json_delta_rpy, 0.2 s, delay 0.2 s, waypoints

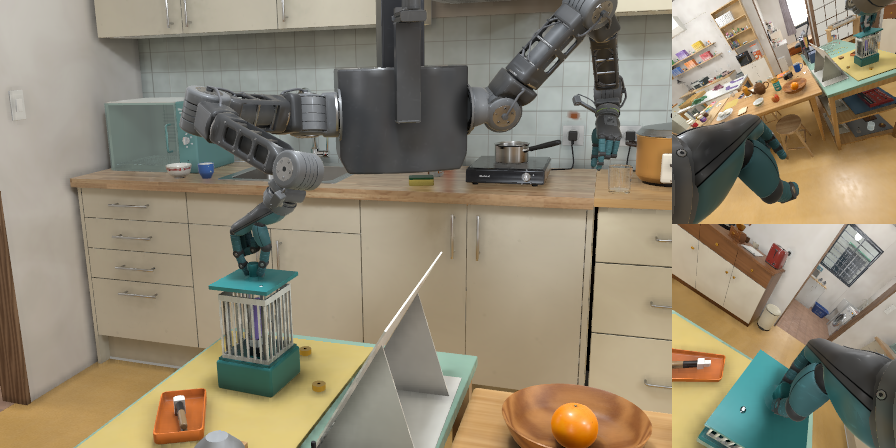R 513 -382 245, -1 1 -100, -47 -88 0, 7, tips 15 30 125, 16 59 126, 7 44 63, -10 42 56. L -17 546 332, -2 -17 -98, -99 17 0, 23, tips 15 -20 124, 15 -73 125, 7 -43 74, -10 -40 66. Base. Camera 1837 -311 644, -97 7 -23, 8 100 -3

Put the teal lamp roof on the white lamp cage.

{"right": {"position": {"x": 0.0, "y": 0.0, "z": -12.0}, "rotation": {"roll": -0.8, "pitch": 0.3, "yaw": -0.3}, "grip": 0.00, "thumb": {"thumb_x": 1.0, "thumb_y": 11.3, "thumb_z": -3.1}, "index": {"index_x": 2.5, "index_y": -12.1, "index_z": -4.2}, "middle": {"middle_x": -0.1, "middle_y": 0.0, "middle_z": -0.2}, "ring": {"ring_x": 0.0, "ring_y": -0.4, "ring_z": 0.7}}, "left": {"position": {"x": 0.7, "y": 0.0, "z": -0.8}, "rotation": {"roll": -0.8, "pitch": 0.1, "yaw": -0.5}, "thumb": {"thumb_x": -0.4, "thumb_y": 0.1, "thumb_z": 0.0}, "index": {"index_x": -0.1, "index_y": -0.1, "index_z": -0.5}, "middle": {"middle_x": 0.0, "middle_y": 0.2, "middle_z": -0.4}, "ring": {"ring_x": -0.5, "ring_y": 0.2, "ring_z": -0.3}}, "base": {"forward": -0.1, "left": -0.3, "turn_left": 0.0}}
